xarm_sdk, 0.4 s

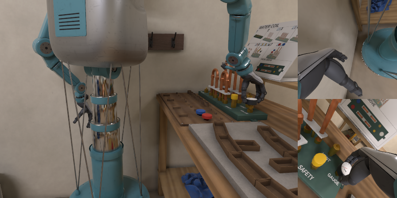R 286 -611 844, -1 -1 -100, 69 -72 0, 45, tips 14 17 124, 22 77 125, 4 77 125. L 71 255 622, -52 0 -85, -85 0 52, 96, tips 15 12 123, 21 -106 124, 4 -106 125. Base. Camera -720 -690 1078, 83 50 -25, 52 -85 0
right.set_servo_cartesian([285.9, -611.3, 844.4, -179.8, 0.7, 43.6])
right.set_gripper_position(403)
right.move_thumb(14.1, 16.7, 124.4)
right.move_index(21.6, 77.1, 125.4)
right.move_middle(4.1, 77.2, 124.9)
left.set_servo_cartesian([70.6, 254.9, 622.0, 148.6, 0.0, -90.0])
left.set_gripper_position(850)
left.move_thumb(15.1, 12.0, 123.1)
left.move_index(21.2, -105.7, 124.2)
left.move_middle(4.1, -106.2, 125.3)
base.move(0.0, 0.0, 0.0)

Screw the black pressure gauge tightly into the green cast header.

right.set_servo_cartesian([274.9, -621.4, 844.7, -180.2, 0.3, 37.7])
right.set_gripper_position(458)
right.move_thumb(15.0, 13.9, 124.4)
right.move_index(20.7, 80.3, 125.4)
right.move_middle(4.1, 79.5, 124.9)
left.set_servo_cartesian([70.6, 254.8, 622.1, 148.7, 0.1, -90.0])
base.move(0.1, 0.0, 0.0)
